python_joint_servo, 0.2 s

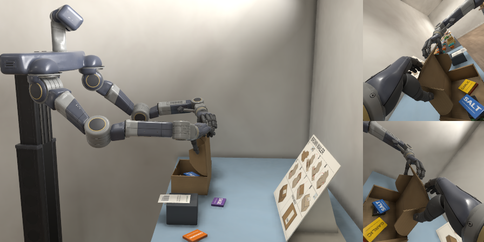R joints 17 65 -58 37 123 -60 -82, 663 -2 1071, 14 58 -80, 25 76 59, 78, tips 15 0 124, 21 93 125, 4 93 125, -12 94 122, -28 95 107. L joints 27 55 -25 43 93 -79 -79, 653 169 1071, 21 -56 -80, -34 73 -60, 78, tips 15 0 124, 21 -93 126, 4 -93 125, -12 -94 122, -27 -91 108. Torso joints 691. Base. Camera 918 -1586 1486, -21 96 -20, 98 21 -1
right.servo_j([0.291, 1.131, -1.018, 0.651, 2.150, -1.054, -1.424])
right.gripper.move(0.078)
right.move_thumb(0.015, 0.000, 0.124)
right.move_index(0.021, 0.093, 0.125)
right.move_middle(0.004, 0.093, 0.125)
right.move_ring(-0.012, 0.094, 0.122)
right.move_little(-0.028, 0.095, 0.107)
left.servo_j([0.471, 0.968, -0.431, 0.743, 1.615, -1.387, -1.383])
left.gripper.move(0.078)
left.move_thumb(0.015, 0.000, 0.124)
left.move_index(0.021, -0.093, 0.126)
left.move_middle(0.004, -0.093, 0.125)
left.move_ring(-0.012, -0.094, 0.122)
left.move_little(-0.027, -0.091, 0.108)
torso.move(0.691)
base.move(0.000, 0.000, 0.000)

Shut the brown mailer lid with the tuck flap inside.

right.servo_j([0.267, 1.109, -0.981, 0.571, 2.192, -1.193, -1.553])
right.gripper.move(0.077)
right.move_middle(0.004, 0.094, 0.125)
left.servo_j([0.477, 0.975, -0.459, 0.665, 1.691, -1.486, -1.501])
left.gripper.move(0.077)
left.move_thumb(0.015, 0.000, 0.125)
left.move_index(0.021, -0.092, 0.126)
left.move_middle(0.003, -0.093, 0.125)
left.move_little(-0.028, -0.095, 0.107)
